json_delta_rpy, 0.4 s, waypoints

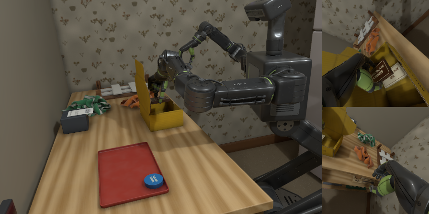R 379 -392 201, 9 1 -100, 100 -1 9, 26, tips 15 26 124, 21 68 126, 4 67 125, -12 68 122, -27 70 109. L 516 -36 110, 23 9 -97, -41 91 -1, 32, tips 15 -14 124, 15 -77 125, 6 -45 62, -10 -43 56, -22 -42 51. Base. Camera 382 1061 456, 11 -94 -33, -99 -8 -8

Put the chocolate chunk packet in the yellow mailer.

{"right": {"position": {"x": -0.3, "y": 0.2, "z": 0.2}, "rotation": {"roll": 0.0, "pitch": -0.1, "yaw": 0.0}, "index": {"index_x": 0.0, "index_y": -0.4, "index_z": -0.8}, "middle": {"middle_x": 0.0, "middle_y": -0.1, "middle_z": 0.0}, "ring": {"ring_x": 0.0, "ring_y": -0.6, "ring_z": 0.0}, "little": {"little_x": 0.1, "little_y": -0.2, "little_z": 0.0}}, "left": {"position": {"x": 0.6, "y": 2.6, "z": -19.7}, "rotation": {"roll": -0.1, "pitch": -0.1, "yaw": 0.5}, "grip": 0.17, "thumb": {"thumb_x": 1.1, "thumb_y": -23.9, "thumb_z": -4.8}, "index": {"index_x": 2.7, "index_y": 23.2, "index_z": -5.0}, "middle": {"middle_x": 0.0, "middle_y": 0.8, "middle_z": 0.5}, "ring": {"ring_x": -0.1, "ring_y": -0.3, "ring_z": -0.2}, "little": {"little_x": 0.7, "little_y": 0.8, "little_z": 0.8}}, "base": {"forward": 0.0, "left": -0.1, "turn_left": 0.0}}
